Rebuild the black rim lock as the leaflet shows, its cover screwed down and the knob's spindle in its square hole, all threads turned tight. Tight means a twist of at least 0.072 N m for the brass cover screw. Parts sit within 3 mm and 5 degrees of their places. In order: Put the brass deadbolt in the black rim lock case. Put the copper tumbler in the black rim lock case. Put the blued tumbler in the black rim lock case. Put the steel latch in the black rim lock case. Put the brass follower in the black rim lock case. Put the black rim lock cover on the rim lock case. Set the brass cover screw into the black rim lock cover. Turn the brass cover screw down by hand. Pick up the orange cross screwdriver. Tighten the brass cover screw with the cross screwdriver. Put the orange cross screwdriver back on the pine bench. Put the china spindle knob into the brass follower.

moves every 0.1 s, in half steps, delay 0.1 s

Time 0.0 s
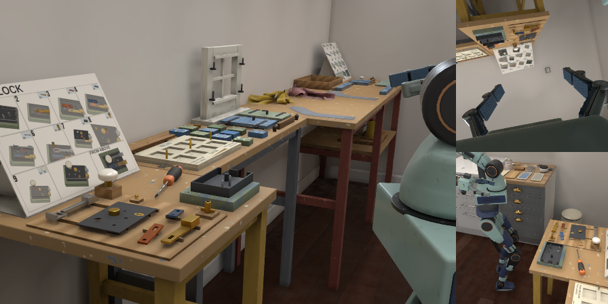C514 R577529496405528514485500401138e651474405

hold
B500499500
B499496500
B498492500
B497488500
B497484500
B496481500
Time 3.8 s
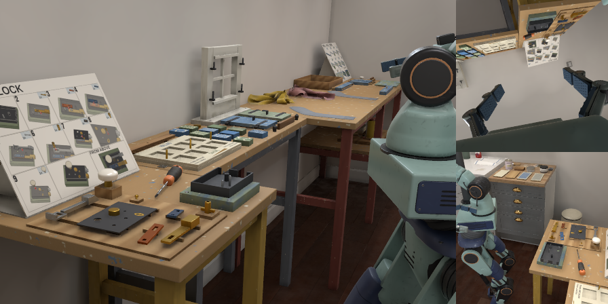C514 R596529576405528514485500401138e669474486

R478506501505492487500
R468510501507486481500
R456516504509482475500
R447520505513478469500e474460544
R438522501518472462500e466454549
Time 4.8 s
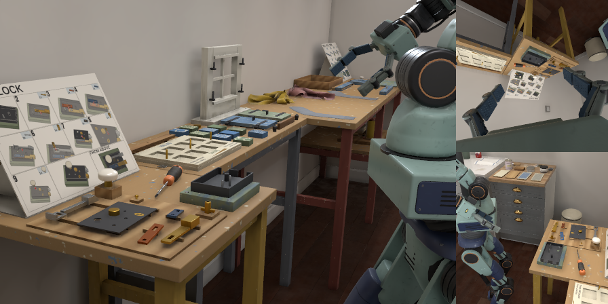C514 R570538576431572492534523409138e653454508

R402526484548442453500e396442535
R404524483553440453500e390448518
R417518490559442453500e393456498
R431508503562452458500e405464481
R439498510560460468500e420474474
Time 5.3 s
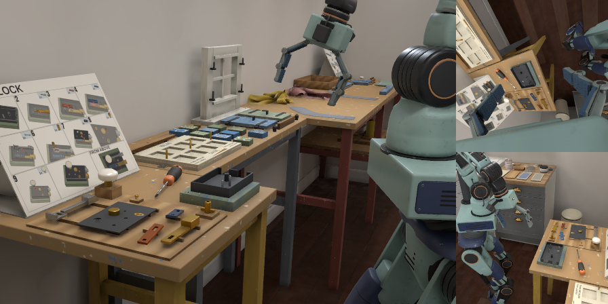C514 R545545573472596506586528456138e624439515

R431492509557462476500e427480472
R418490497553458481500e427486472
R402494478548454485500e429490473
R392502458542448489500e428494475
R389512437534446493500
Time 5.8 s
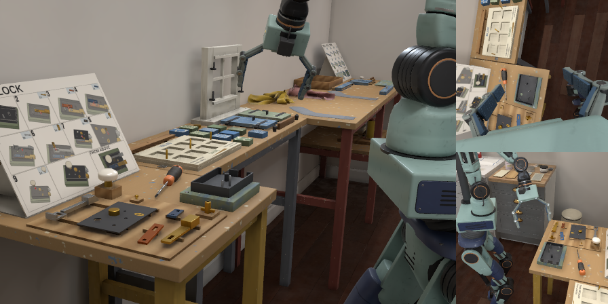C514 R524544571482587547598516507138e602434508

R392524415527444495500
R401534397520444497500
R415542387514446496500
R431550378506446496500e449506482
R448554378500450494500e455508488
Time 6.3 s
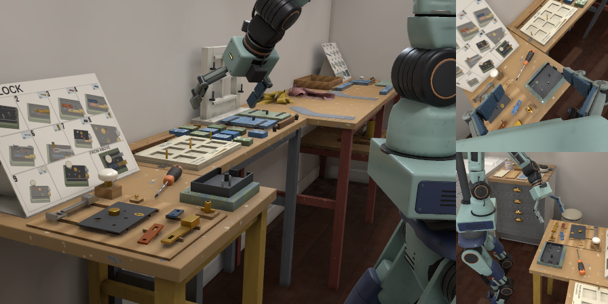C514 R497551547461576552582503557138e583434501

R466554386498456493500e461508490
R478552388496458494500
R490546401494464494500
R499540419494472494500
R502532435494478494500
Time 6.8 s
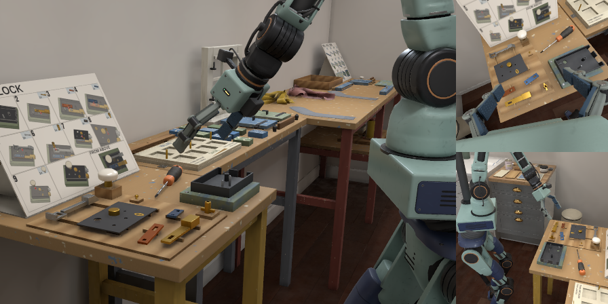C514 R489566516449580532553499585138e572436497

R504524453496484494500
R504512472497490497500
R503506486e497500508
hold
hold
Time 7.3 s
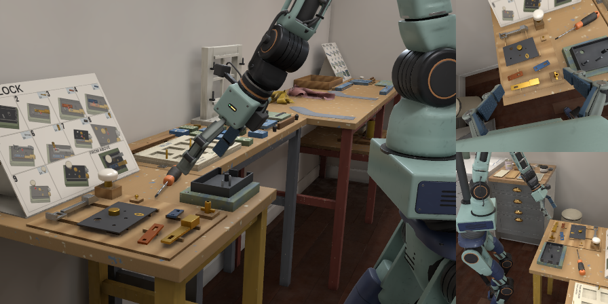C514 R490572504449583524541499591138e569437496

hold
R492512499500500500460
R485526499500498500460
R484538498500498500460
R488542498497500501460
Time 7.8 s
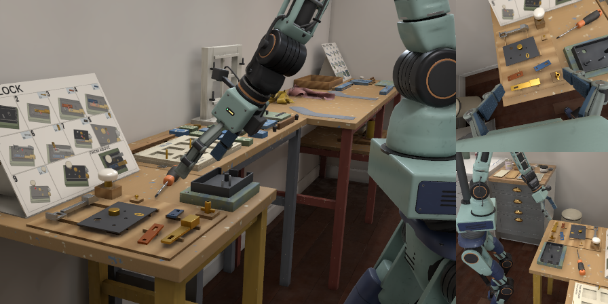C514 R489574504449583523541500591133e565439496

R491546497497498501460
R491546497500498500460
R492546497500498500460
R496546499497498501473
R500544500e449532531
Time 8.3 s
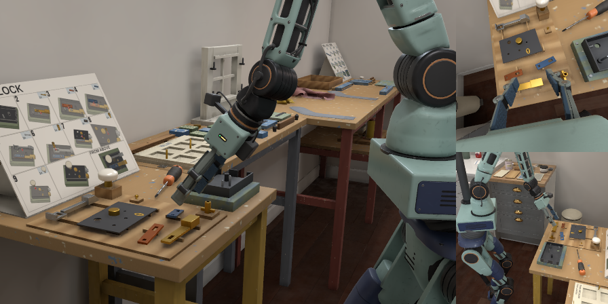C514 R486588503449583522540500592057e547447498

R501542503e453532536
R501534503e463528533
R504524501e474522525
R504514501e484514520
R501508503e492508516
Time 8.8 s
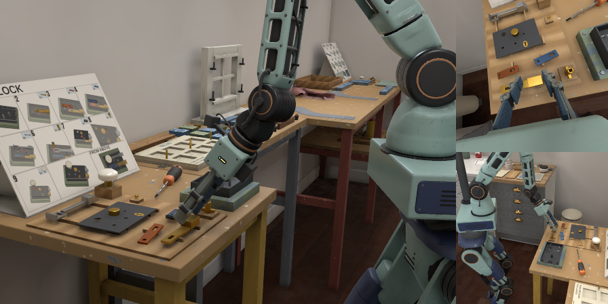C514 R486597504448583521539501592052e539453505

R499502502e497502509
Re499500504
hold
R502500501500500500474
hold
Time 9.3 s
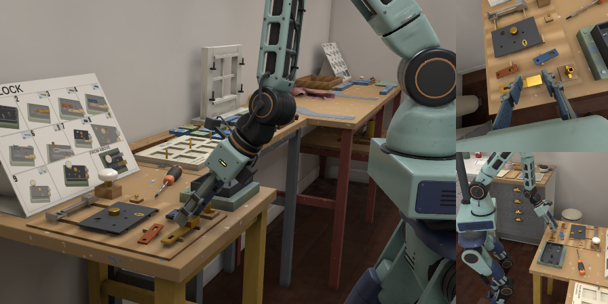C514 R486597504448583521539501592052e537454507

R500500500
hold
hold
hold
hold
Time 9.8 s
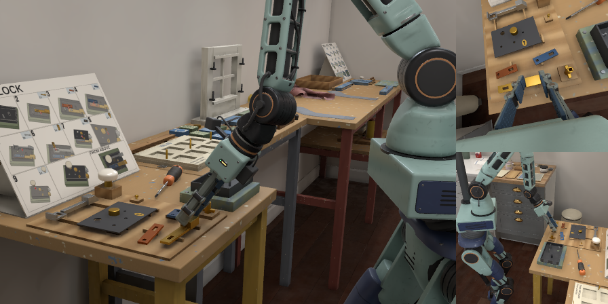C514 R487597504448583521539501592037e537454507

hold
R482486498e509492503
R466468499e523482506
R468446512e546466501
R483432530e564456499
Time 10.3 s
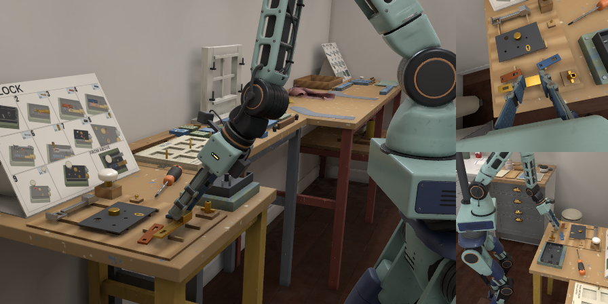C514 R482593504449583521539501592037e540453508

R498444565e562462518
R513466596502502501500
R523486614
R530492619
R536494621501502503500
